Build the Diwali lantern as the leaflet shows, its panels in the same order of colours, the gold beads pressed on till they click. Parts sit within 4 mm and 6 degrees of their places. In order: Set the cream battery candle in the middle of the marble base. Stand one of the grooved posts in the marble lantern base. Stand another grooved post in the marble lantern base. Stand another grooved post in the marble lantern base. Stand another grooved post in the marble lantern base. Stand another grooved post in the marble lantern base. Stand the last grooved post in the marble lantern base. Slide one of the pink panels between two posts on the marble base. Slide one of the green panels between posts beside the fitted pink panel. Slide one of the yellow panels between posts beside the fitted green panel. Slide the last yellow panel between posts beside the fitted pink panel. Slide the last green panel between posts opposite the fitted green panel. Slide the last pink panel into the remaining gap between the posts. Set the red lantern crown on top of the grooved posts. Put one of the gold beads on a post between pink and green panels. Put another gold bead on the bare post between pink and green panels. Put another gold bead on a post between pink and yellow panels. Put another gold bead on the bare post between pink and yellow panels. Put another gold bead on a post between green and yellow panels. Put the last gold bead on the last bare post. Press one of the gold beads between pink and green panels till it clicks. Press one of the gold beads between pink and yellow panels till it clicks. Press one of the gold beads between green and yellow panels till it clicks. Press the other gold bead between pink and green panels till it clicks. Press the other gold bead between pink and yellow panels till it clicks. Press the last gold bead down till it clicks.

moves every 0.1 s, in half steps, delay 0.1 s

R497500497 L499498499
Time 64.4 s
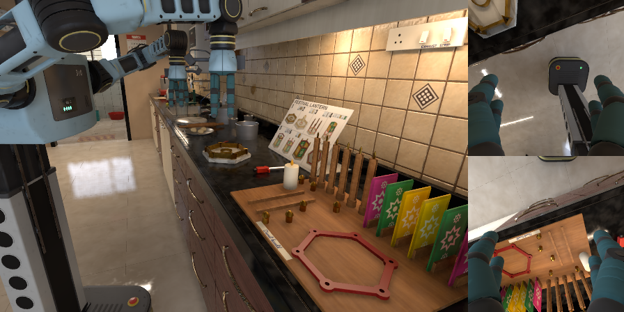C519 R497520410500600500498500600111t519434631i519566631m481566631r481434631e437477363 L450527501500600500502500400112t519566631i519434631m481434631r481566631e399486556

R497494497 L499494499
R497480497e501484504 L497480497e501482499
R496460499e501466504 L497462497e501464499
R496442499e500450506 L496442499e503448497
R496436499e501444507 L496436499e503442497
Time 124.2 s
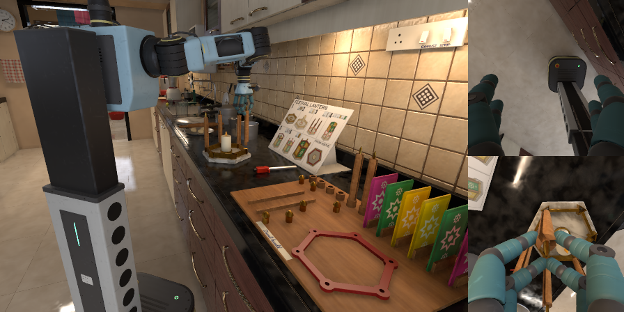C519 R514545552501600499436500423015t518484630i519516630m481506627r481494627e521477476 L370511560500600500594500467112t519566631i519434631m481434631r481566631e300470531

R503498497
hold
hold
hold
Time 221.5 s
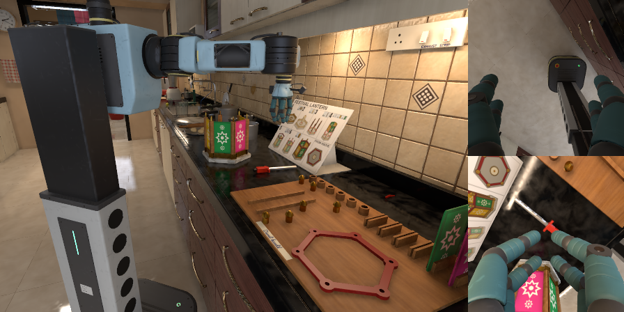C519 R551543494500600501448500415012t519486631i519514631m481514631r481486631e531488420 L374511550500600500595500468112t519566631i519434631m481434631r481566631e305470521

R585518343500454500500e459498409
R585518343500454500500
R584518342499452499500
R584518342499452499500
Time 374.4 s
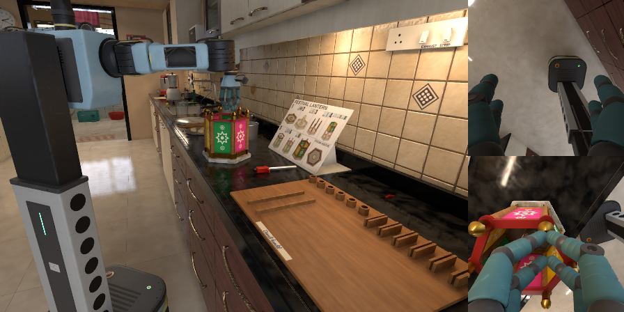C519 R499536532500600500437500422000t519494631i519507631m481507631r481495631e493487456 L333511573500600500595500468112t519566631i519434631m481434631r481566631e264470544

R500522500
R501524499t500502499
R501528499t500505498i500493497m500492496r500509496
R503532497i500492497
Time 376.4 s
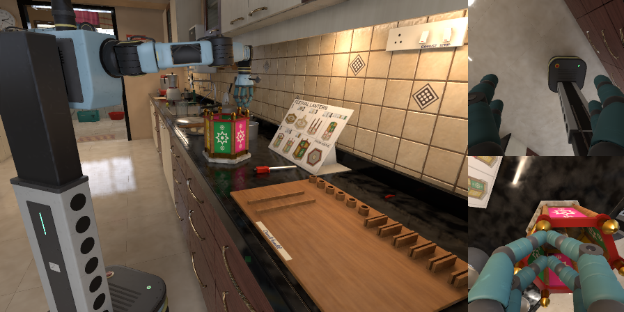C519 R514535551500600500437500422000t519495631i519506631m481507631r481496631e491483477 L334511573500600500595500468112t519566631i519434631m481434631r481566631e264471544

Ri500496498m500496498r500504498
hold
Rt500502499
R499508499500498500500i500496498
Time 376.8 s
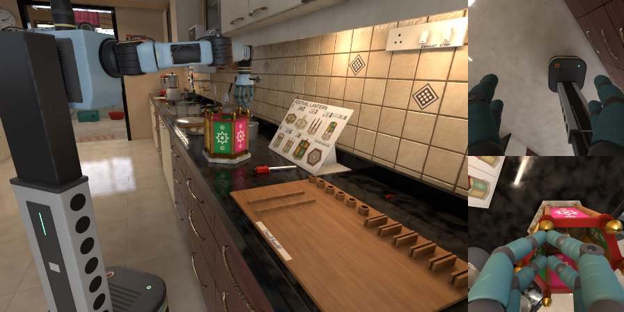C519 R515535551500600500437500422000t519494631i519507631m481507631r481495631e490483478 L333511573500600500595500468112t519566631i519434631m481434631r481566631e264471544

R497516497
R499522499
R499522499
R500522500
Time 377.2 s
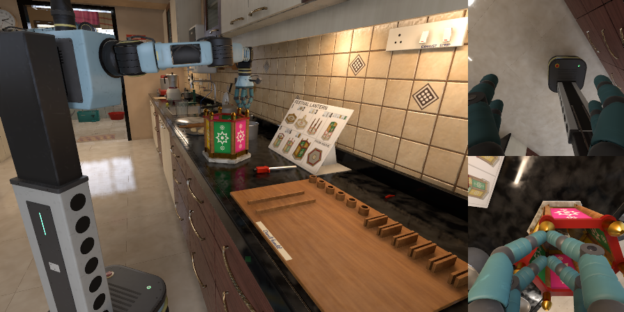C519 R515537551500600500437500422000t519494631i519507631m481507631r481495631e490484478 L333511573500600500595500468112t519566631i519434631m481434631r481566631e264471544

R500524500m500496498r500504498
R501528499t500505498i500493497m500492496r500509496
R504534499i500492497
R506534500r500510496
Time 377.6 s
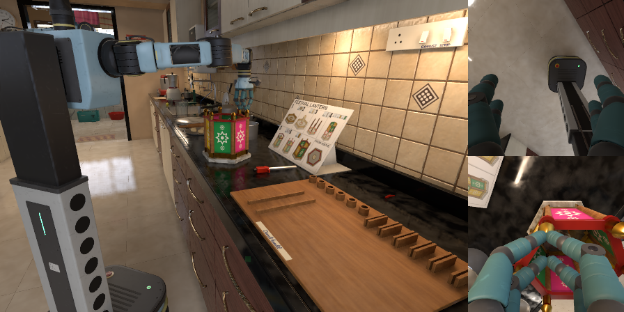C519 R515539552501600500437501422000t519494631i519507630m481507631r481495631e490484479 L333511572500600500595500468112t519566631i519434631m481434631r481566631e264470544

R507530499t500506498m500492497
R506518497i500491497m500491496
R503506497t500505498m500492496r500509496
R503488497t500506498m500491496r500510496
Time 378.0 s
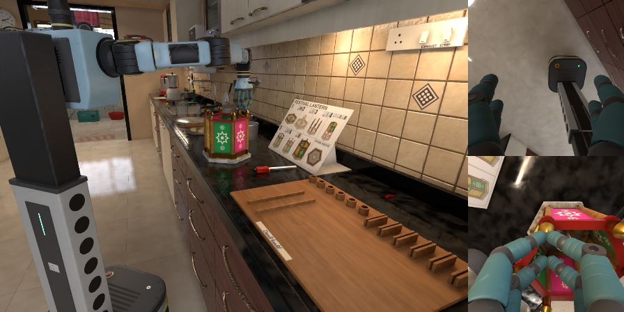C519 R514539552502600500438501422000t519494631i519508630m481508631r481496631e490485480 L332511572501600500595499468112t519566631i519434631m481434631r481566631e264470544

R500474500
R490472521t500507498i500490497m500490497
R476476548m500489496r500509495
R462484581i500490496
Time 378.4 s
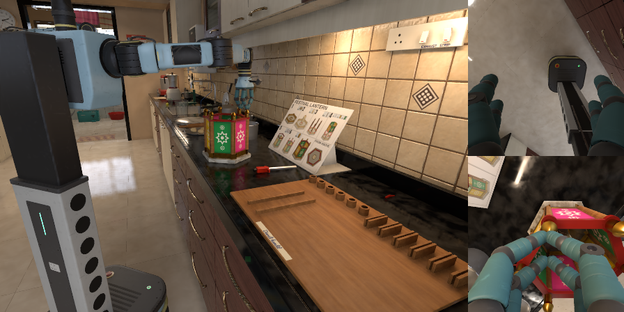C519 R515537553501600500438500422000t519495631i519506631m481508631r481496632e490484479 L334511573500600500595500468112t519566631i519434631m481434631r481566631e264471544

R454492605t500507496i500489495m500488494r500511494
R454498608501500499500t500508496i500487494m500487494r500513494
R460500597t500509496i500486494m500486493r500514493
R470500565t500509496i500485493m500485493r500515492
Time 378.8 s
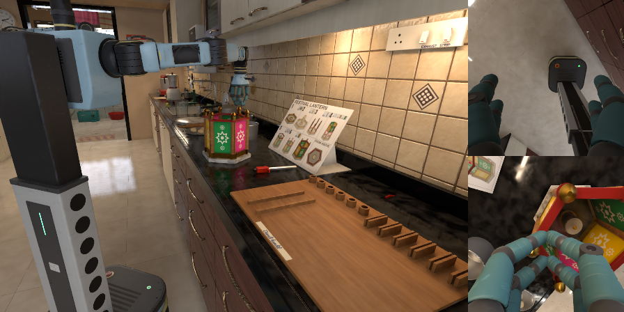C519 R509535566500600500438500422000t519495631i519507631m481507631r481496631e484483494 L333511573500600500595500468112t519566631i519434631m481434631r481566631e264471544

R482498534t500508497i500488495m500488495r500512494
Rt500502499i500496498m500495498r500505498
Rr500504498
Rm500495497r500504497
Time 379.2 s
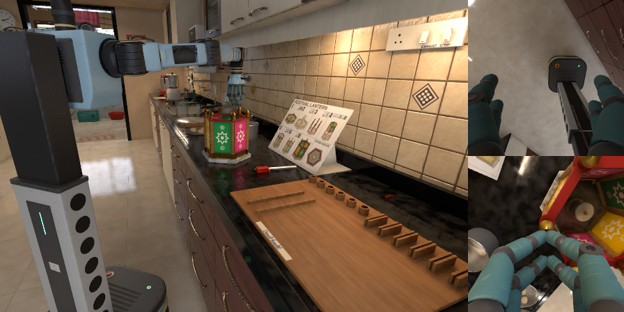C519 R506535575501600500438501422000t519495631i519506631m481507631r481495631e479483502 L333511573500600500595500468112t519566631i519434631m481434631r481566631e264471544

hold
Rm500496497
R499506496t500502498i500496498m500496498
R500514494
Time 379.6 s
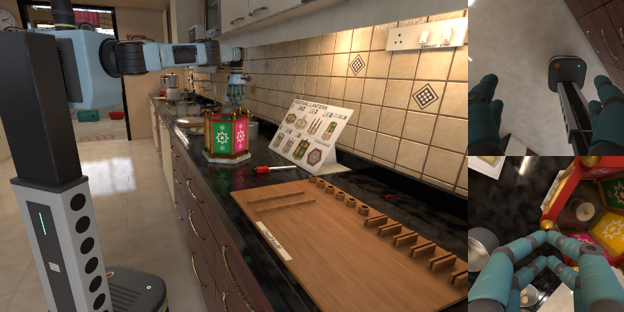C519 R506536575501600500437501422000t519494631i519507631m481507631r481494631e479483503 L333511573500600500595500468112t519566631i519434631m481434631r481566631e264471544

R500520494r500504498
R501522496
R500524497i500497498
R501524499
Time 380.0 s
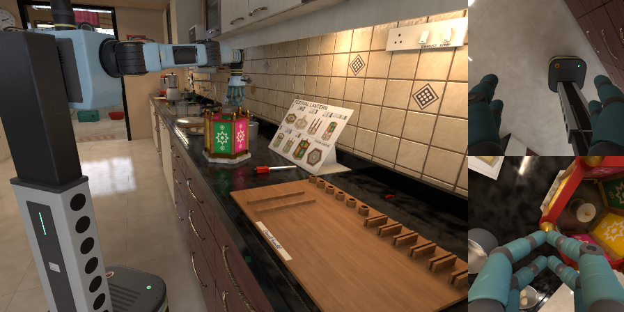C519 R506538575501600500438501422000t519494630i519506631m481507631r481495631e479484502 L333511573500600500595500468112t519566631i519434631m481434631r481566631e264471544

R501528499499500501500t500505498i500493497m500492497r500509496
R503532500t500505498r500510496
R503532500t500506498
R506530500500500503500i500491497
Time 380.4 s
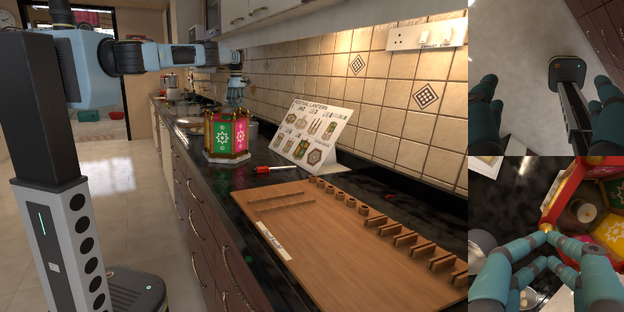C519 R506539575501600500438501422000t519494630i519507630m481507631r481495630e478485503 L332511572501600500595499468112t519566631i519434631m481434631r481566631e264470544

R504518499m500491496
R506504497r500510496
R503488497
R501474496
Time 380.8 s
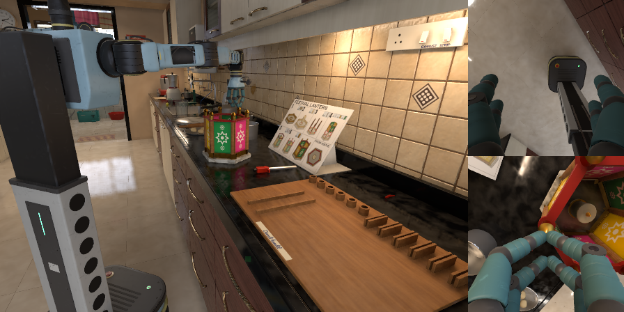C519 R506539575502600500438501422000t519494630i519508630m481507631r481496631e478485504 L333511572501600500595499468112t519566631i519434631m481434631r481566631e264470544

R499470496t500507498i500490497m500490496
hold
Rt500507498i500489496m500488495r500511495
Rt500508497i500488494m500487494r500512494
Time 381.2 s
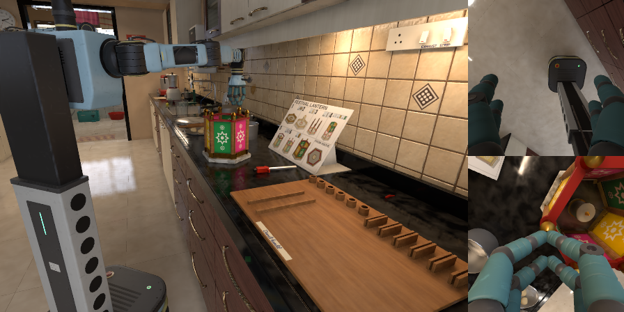C519 R506536575500600500437500422000t519495630i519507631m481507631r481496631e479484503 L334511573500600500595500468112t519566631i519434631m481434631r481566631e264471544

Rt500509496i500486493m500486493r500513493
Ri500485493m500485493r500515493
R499496496r500514493
R493474484500504500500t500493502i500502501m500501501r500497501
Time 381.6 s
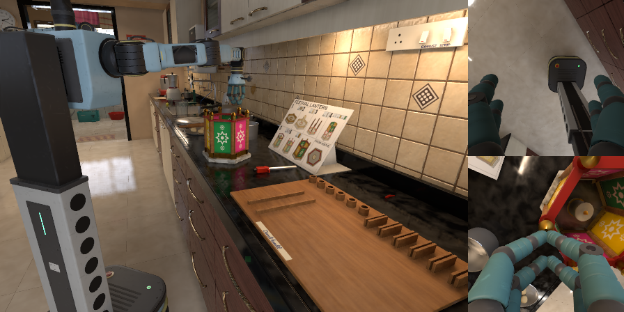C519 R506535575500600500437500422000t519495631i519506631m481507631r481496631e479483503 L333511573500600500595500468112t519566631i519434631m481434631r481566631e264471544

R489448466500512500500t500461506i500535506m500535506r500463506e520472464
R479442429500532500500t500442501i500558501m500557501r500440501
R467448388500554500500t500449496i500554497m500554497r500445497
R459458356500570500500m500533494
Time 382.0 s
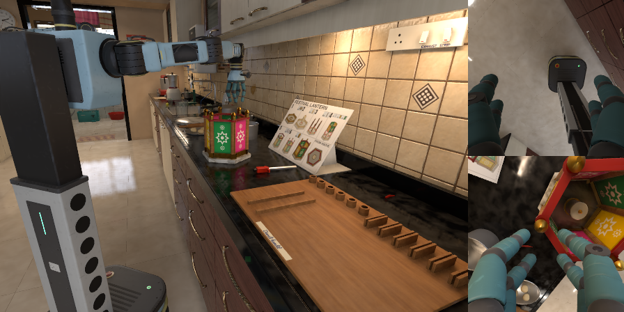C519 R505530571500600500433501426056t519461637i519533637m481533637r481467638e482480497 L333511573500600500595500468112t519566631i519434631m481434631r481566631e264471544

R453464342501578501500
R451466336500580503500t500498499i500505498r500495498
R449466338499582504500
R449466338497582503500
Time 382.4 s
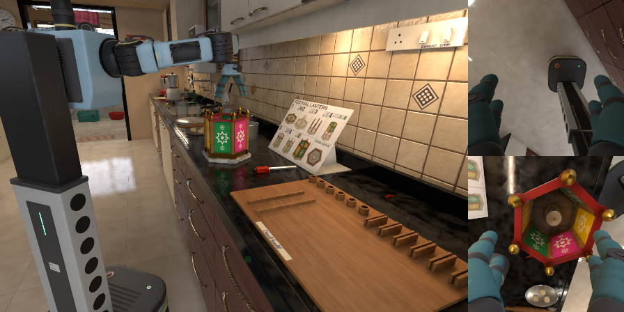C519 R499524549501600502410502456111t519433631i519566631m481566632r481434631e491480473 L333511573500600500595500468112t519566631i519434631m481434631r481566631e264471544

R451468339497582503500
R455472355497574503500
R461476376497562503500
R475484416497542503500
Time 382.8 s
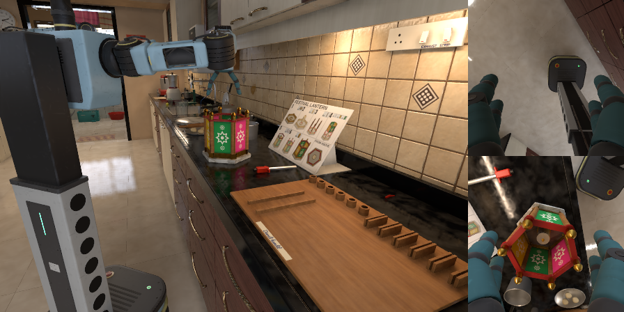C519 R491519525501600502400501497111t519434631i519566631m481566631r481434631e492485451 L333511573500600500595500468112t519566631i519434631m481434631r481566631e264471544

hold
hold
hold
hold
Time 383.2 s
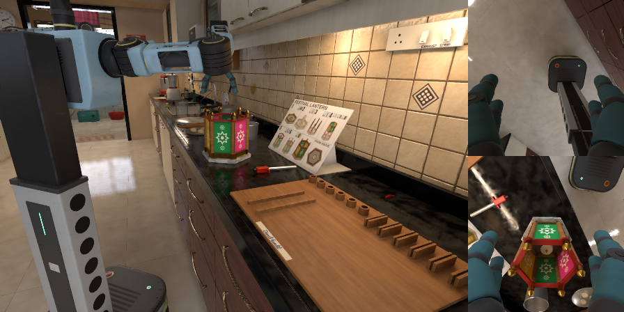C519 R488517515500600501401500515111t519434631i519566631m481566631r481434631e490488443 L333511573500600500595500468112t519566631i519434631m481434631r481566631e264471544

hold
hold
hold
hold
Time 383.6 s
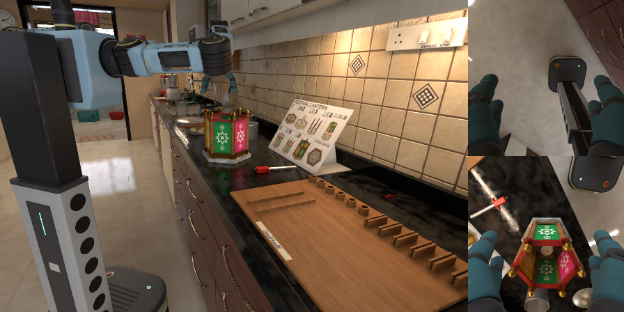C519 R488517515500600500401500515111t519434631i519566631m481566631r481434631e490488443 L333511573500600500595500468112t519566631i519434631m481434631r481566631e264471544

hold
hold
hold
hold
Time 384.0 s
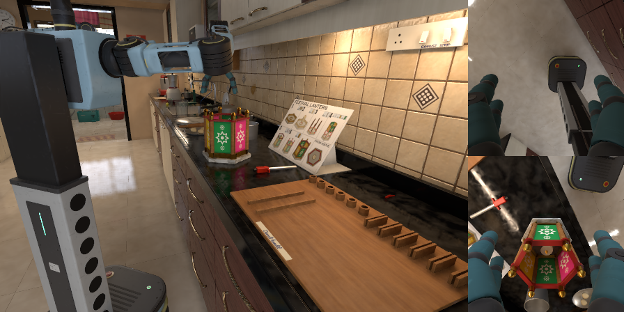C519 R488517515500600500401500515111t519434631i519566631m481566631r481434631e490488443 L333511573500600500595500468112t519566631i519434631m481434631r481566631e264471544

hold
hold
hold
hold
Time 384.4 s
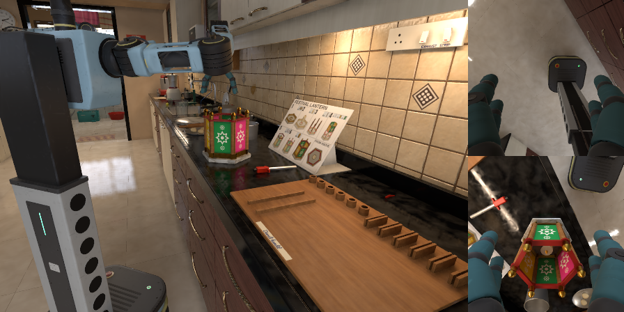C519 R488517515500600500401500515111t519434631i519566631m481566631r481434631e490488443 L333511573500600500595500468112t519566631i519434631m481434631r481566631e264471544

done
